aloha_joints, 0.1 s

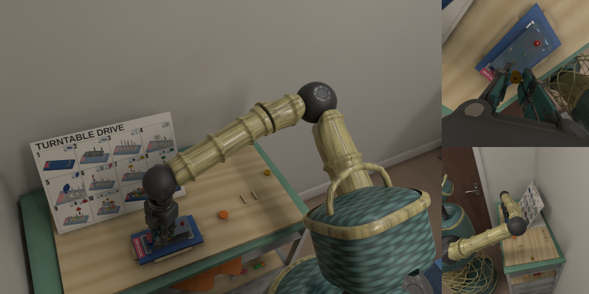R joints 114 5 82 112 -69 -76 157, 484 232 107, -1 0 -100, -82 -57 0, 22. Torso joints 484. Camera -80 359 1059, 63 -32 -71, -37 -92 8
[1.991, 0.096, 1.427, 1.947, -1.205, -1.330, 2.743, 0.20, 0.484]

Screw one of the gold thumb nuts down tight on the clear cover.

[1.993, 0.096, 1.425, 1.947, -1.203, -1.327, 2.759, 0.29, 0.484]
